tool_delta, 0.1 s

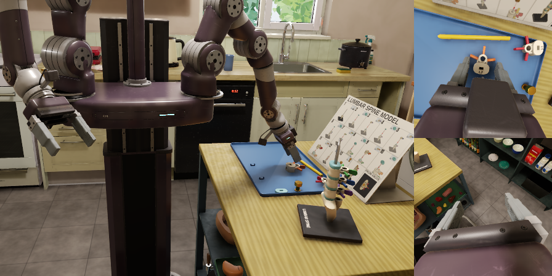R -294 324 757, 65 62 -44, -47 -13 -87, 94. L 364 557 1282, 51 85 11, 21 0 -98, 59. Base. Camera 627, 2 36 93, 100 -4 0

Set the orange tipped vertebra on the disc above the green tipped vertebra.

R500500500 L497500506 B500500500
